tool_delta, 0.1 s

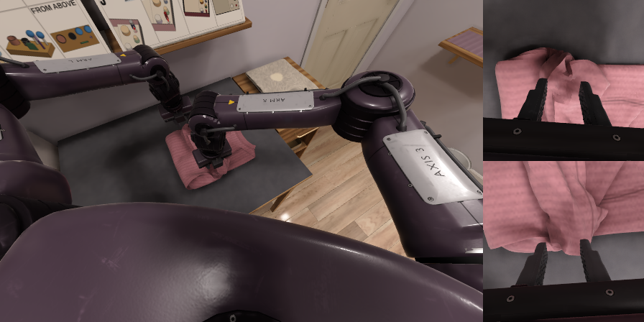R -98 548 281, -10 98 16, 89 2 46, 39. L -236 548 470, -4 98 21, 92 -4 39, 38. Base. Head 11 62. Camera 658, 0 88 47, 100 0 0

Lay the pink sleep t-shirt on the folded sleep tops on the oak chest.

R502507499499499500500 L500520500503500499503 B500500500
